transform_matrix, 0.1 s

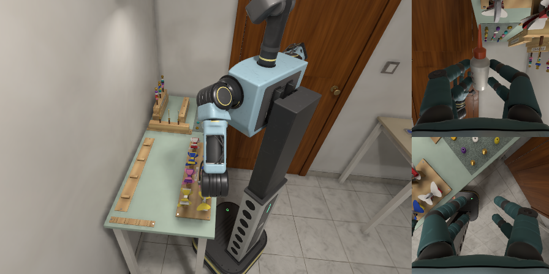R 317 -232 220, 16 2 -99, 7 -100 -1, 45, tips 19 -31 131, 19 31 131, -19 30 131, -19 -30 131. L 254 -16 169, 59 -74 -31, 78 62 0, 27, tips 19 21 131, 19 -22 131, -19 -22 131, -19 21 131. Base. Camera -357 719 963, 52 -56 -65, -69 -72 7
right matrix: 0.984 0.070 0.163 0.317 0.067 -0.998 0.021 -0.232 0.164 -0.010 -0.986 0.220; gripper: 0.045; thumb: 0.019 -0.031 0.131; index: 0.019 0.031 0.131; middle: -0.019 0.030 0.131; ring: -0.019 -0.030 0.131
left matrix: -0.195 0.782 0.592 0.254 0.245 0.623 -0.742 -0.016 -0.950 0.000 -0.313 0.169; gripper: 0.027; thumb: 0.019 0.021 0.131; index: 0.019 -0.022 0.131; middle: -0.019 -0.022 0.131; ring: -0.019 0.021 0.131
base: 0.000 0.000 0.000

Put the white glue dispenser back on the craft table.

right thumb: 0.018 -0.031 0.131; ring: -0.019 -0.030 0.130
left matrix: -0.302 0.741 0.600 0.258 0.137 0.657 -0.742 -0.005 -0.944 -0.142 -0.299 0.171; gripper: 0.012; thumb: 0.019 0.017 0.130; index: 0.022 -0.015 0.129; middle: -0.018 -0.015 0.129; ring: -0.019 0.014 0.129
